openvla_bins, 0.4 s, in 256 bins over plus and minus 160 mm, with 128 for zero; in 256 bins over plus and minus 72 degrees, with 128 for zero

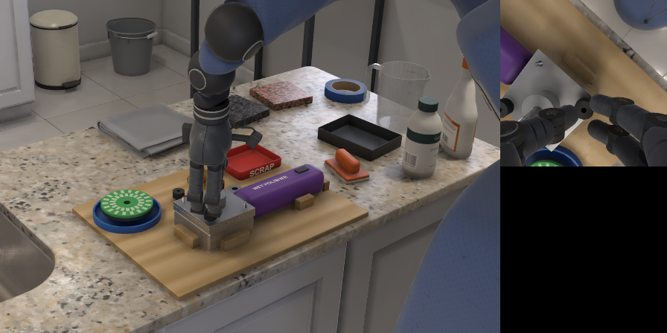R -70 60 1487, -3 81 59, -21 57 -79, 10, tips 0 -17 176, 15 16 179, -15 16 178. Base. Camera 1784, 4 -88 -47

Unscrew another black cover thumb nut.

129 128 128 126 165 155 17 128 128 128 128 128 128 128 128 128 128 128 128
